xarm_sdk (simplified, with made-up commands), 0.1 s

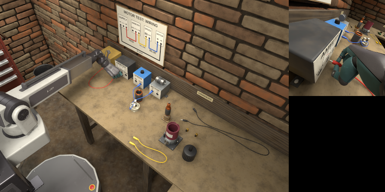R 764 89 879, 34 2 -94, 6 -100 0, 0, tips 18 36 104, 19 59 104, 7 33 75, -8 29 68, -17 31 60. Base. Camera 11 -858 1957, 50 45 -74, 68 -73 1
arm.set_servo_cartesian([763.6, 88.6, 878.5, 180.0, -19.8, 3.6])
arm.set_gripper_position(0)
arm.move_thumb(17.7, 36.2, 103.8)
arm.move_index(19.3, 58.5, 104.3)
arm.move_middle(6.8, 32.8, 74.8)
arm.move_ring(-7.8, 29.1, 67.6)
arm.move_little(-16.9, 30.9, 60.0)
base.move(0.0, 0.0, 0.0)

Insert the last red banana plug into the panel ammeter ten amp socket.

arm.set_servo_cartesian([769.2, 89.2, 877.5, 180.0, -19.8, 3.6])
arm.move_thumb(17.6, 37.5, 102.5)
arm.move_index(20.0, 54.2, 102.0)
arm.move_middle(6.8, 32.8, 75.0)
arm.move_ring(-8.0, 29.2, 66.0)
arm.move_little(-16.1, 30.9, 61.3)
base.move(-0.1, 0.1, 0.0)
